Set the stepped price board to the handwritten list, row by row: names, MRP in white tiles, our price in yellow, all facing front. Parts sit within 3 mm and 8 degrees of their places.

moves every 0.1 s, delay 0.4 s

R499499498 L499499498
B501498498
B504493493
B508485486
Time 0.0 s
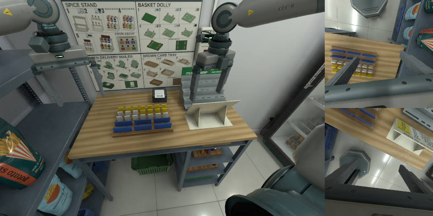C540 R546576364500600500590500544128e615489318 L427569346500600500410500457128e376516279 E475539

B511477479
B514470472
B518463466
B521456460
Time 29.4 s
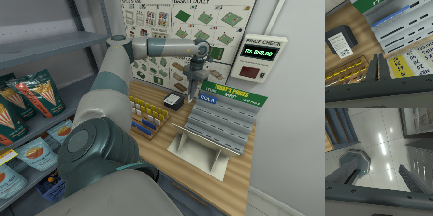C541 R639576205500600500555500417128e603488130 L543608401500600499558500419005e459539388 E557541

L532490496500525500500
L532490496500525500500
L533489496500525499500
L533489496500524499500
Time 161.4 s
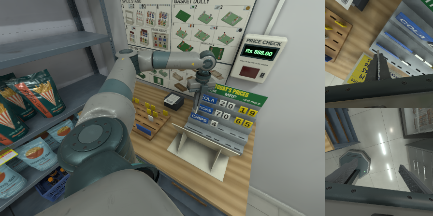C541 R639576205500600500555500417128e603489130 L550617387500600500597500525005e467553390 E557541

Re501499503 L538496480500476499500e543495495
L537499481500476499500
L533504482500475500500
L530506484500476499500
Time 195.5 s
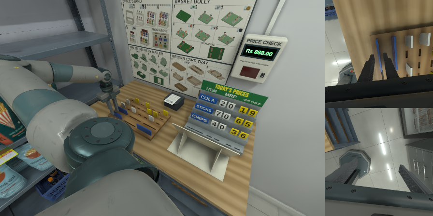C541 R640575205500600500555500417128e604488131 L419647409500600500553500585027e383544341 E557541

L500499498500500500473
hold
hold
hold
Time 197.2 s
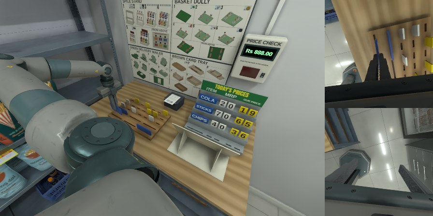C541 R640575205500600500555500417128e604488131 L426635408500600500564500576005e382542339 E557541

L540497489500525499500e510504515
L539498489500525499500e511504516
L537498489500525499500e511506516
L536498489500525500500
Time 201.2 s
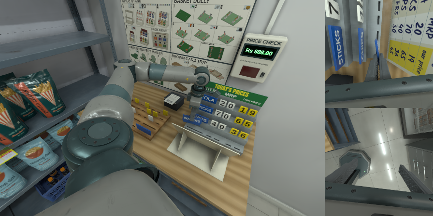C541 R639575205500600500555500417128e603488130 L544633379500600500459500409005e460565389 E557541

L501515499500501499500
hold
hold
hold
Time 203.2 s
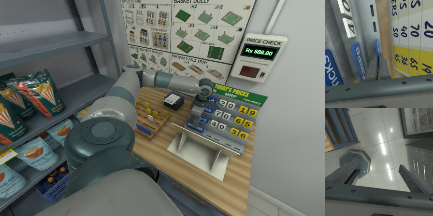C541 R639575205500600500555500417128e603488130 L549646378500600500447500415005e464570389 E557541

L499498500
L499492500
L498483501
L488474506
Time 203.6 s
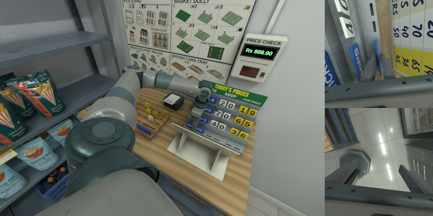C541 R639575205500600500555500417128e603488130 L549648378500600500447500415018e464571389 E557541

L476470514500500500503
L460476523
L449485529
L441494531
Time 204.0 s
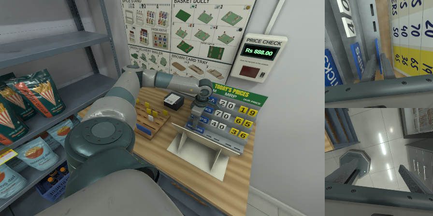C541 R639575205500600500555500417128e603488130 L548644379500600500447500415018e463569389 E557541

L437499530
L435500529
L434500528500500501503
L434500526
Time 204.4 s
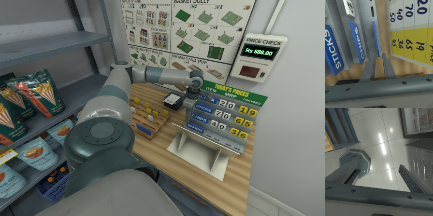C541 R639575205500600500555500417128e603488130 L533638387501600500447500415021e448565387 E557541

L433500525
L433500524
L433500525
L433500524
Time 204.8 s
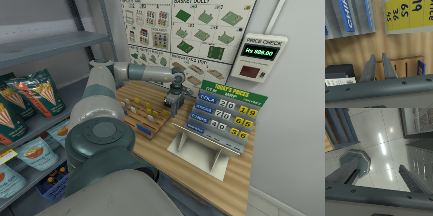C541 R639575205500600500555500417128e603488130 L513638396500600500447500415024e429560381 E557541

L433500524
L433500524501500500503e463487474
L433500524
L434500524
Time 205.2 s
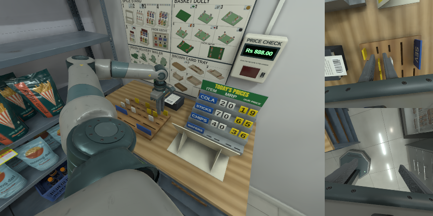C541 R640575205500600500555500417128e603488130 L491639404500600499447500415024e414554373 E557541

L434502524
L438503522
L445504520
L459506514
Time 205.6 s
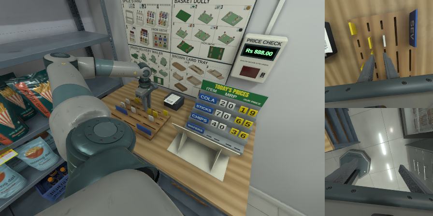C541 R640575205500600500555500417128e604488130 L469639412500600500446500416027e403549365 E557541

L472508509
hold
L494503501
hold
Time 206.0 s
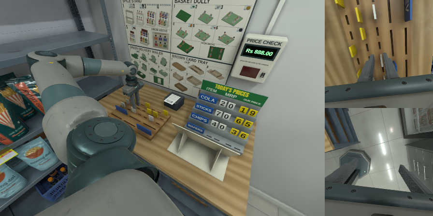C541 R640575205500600500555500417128e604488130 L451641419500600500447500415027e397546359 E557541

hold
hold
hold
hold
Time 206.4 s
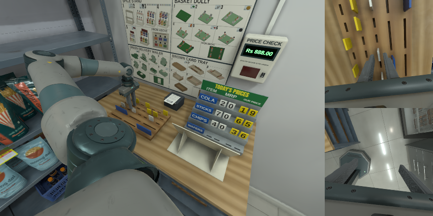C541 R640575205500600500555500417128e604488130 L448643420500600500447500415027e397546359 E557541

hold
L501498499
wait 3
L499507498
L499514498
L499520498
L500520499
L500514499
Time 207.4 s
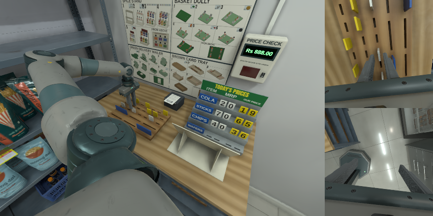C541 R640575205500600500555500417128e604488130 L448643421500600500447500415027e397546359 E557541

L500507499500500500500
hold
L499499498500500500473
hold
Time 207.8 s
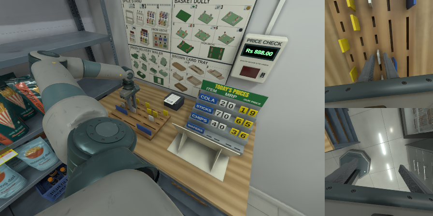C541 R640575205500600500555500417128e604488130 L448650420500600500447500415027e399547361 E557541

hold
hold
L500497499
L500490499e497504498
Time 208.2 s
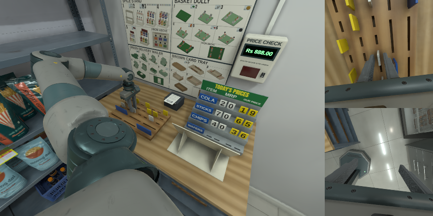C541 R640575205500600500555500417128e604488130 L448650420500600500447500415005e399547361 E557541

L500480499e495500495
L503467497e493497493
L506458495500499500500e494497494
L512460493500493500500
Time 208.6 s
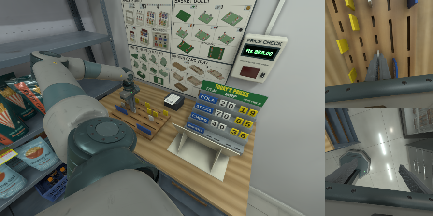C541 R640575205500600500555500417128e604488130 L448650420500600500447500415005e398547360 E557541

L515469492500487500500
L519479490499481500500
L523485489500477500500
L527488486500476500500
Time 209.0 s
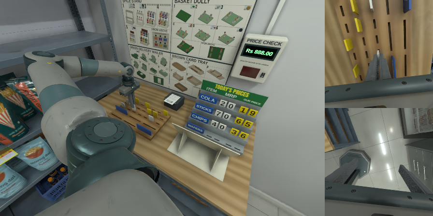C541 R640575205500600500555500417128e604488130 L450639420500600500448500414005e396547358 E557541

L530490484500475500500
L534492482500475500500
L537494481500475500500
L537495482500475500500
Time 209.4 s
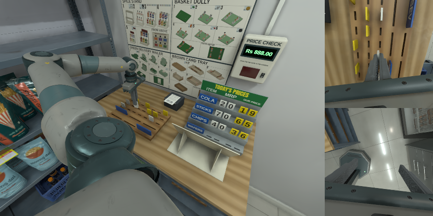C541 R640576205500600500555500417128e604488130 L457633417500600500470500405005e397547359 E557541

L536496482500475500500
L535497483500474499500
L534497483500474499500
L534498483500474499500
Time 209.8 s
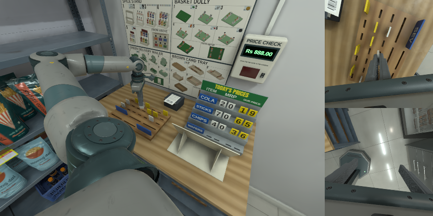C541 R640576205500600500555500417128e604488130 L468631411499600500497500400005e401548363 E557541

L533497483500475500500
L534498483500475500500
L534498483500475500500
L534498483500474500500
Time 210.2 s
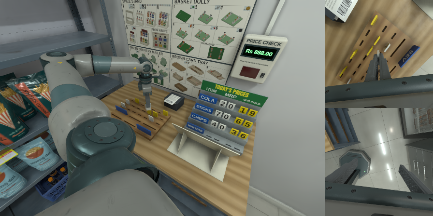C541 R640576205500600500555500417128e604488130 L480631406500600500526500404005e405549367 E557541

L533497483500474500500
L533497483500474500500
L533497483500474500500
L534497483500474500500
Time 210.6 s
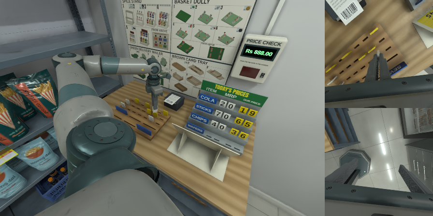C541 R640576205500600500555500417128e604488130 L491630401500600500552500415005e412552372 E557541

L534498483500475500500
L534498483500475500500
L533498483500474500500
L534497483500474499500
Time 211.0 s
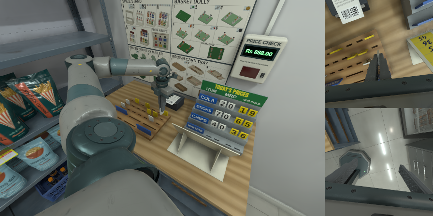C541 R640576205500600500555500417128e604488130 L502630396500600500575500434005e419555377 E557541

L533497483500474500500
L534497483500475500500
L534498483500475500500e534508512
L533498483500474500500e535506511
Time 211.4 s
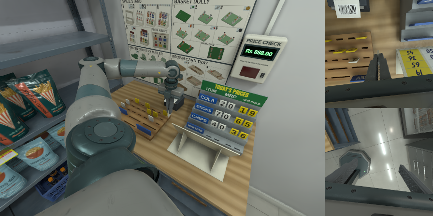C541 R640576205500600500555500417128e603488130 L513629391500600500591500458005e429559381 E557541

L533498483500474500500
L533497483500474500500
L534497483500475500500
L533497483501475500500
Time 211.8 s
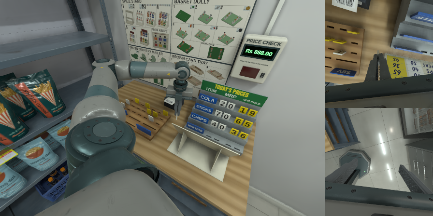C541 R639575205500600500555500417128e603488130 L524629386500600499599500486005e439562385 E557541

L534497484501474500500
L534497484501474499500
L534498483500474499500
L535498482500475499500
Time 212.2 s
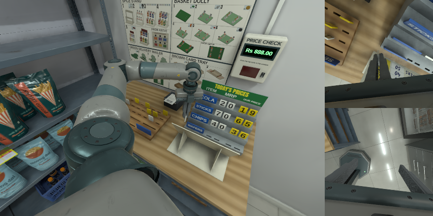C541 R639575205500600500555500417128e603488130 L535628381499600499599501515005e451563388 E557541

L536499482500475500500
L536500482500475500500
L535502483500475500500e542505499
L532505484500475500500e538505498
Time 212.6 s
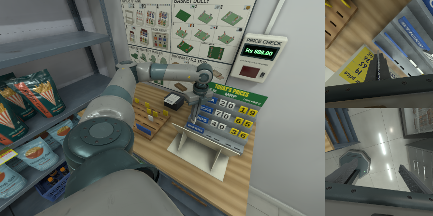C541 R639575205500600500555500417128e603488130 L546627376500600500590500543005e462566390 E557541

L528507486500475500500
L524509487500475500500
L520513489500477499500
L516522491501484499500
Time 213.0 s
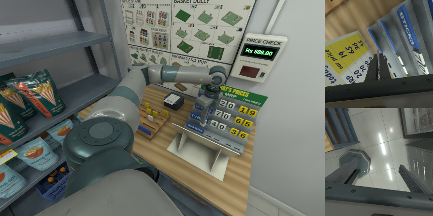C541 R639575205500600500555500417128e603488130 L558628371500600500575501566005e475568390 E557541

L512531493
L508532495
L504528498
L501517499
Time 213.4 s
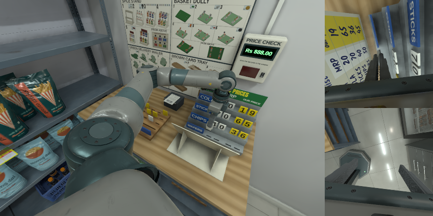C541 R639575205500600500555500417128e603488130 L565633367500600500555500583005e483571389 E557541

hold
hold
L499499500500500500500
L499499500
